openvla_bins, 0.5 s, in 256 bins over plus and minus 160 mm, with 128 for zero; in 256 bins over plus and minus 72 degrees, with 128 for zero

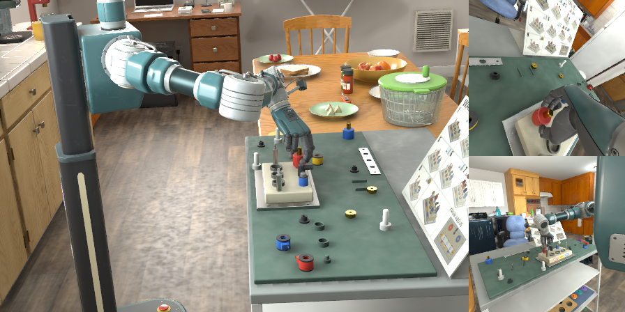R 177 2 1793, 6 93 37, 55 28 -78, 33, tips 10 22 124, 26 69 125, 7 72 125, -10 43 56, -22 42 51. Base. Camera 1548, -5 -93 -36

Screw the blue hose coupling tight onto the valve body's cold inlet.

127 109 121 128 128 128 130 132 123 129 127 135 128 128 133 128 128 127 134 128 126 132 128 128 128
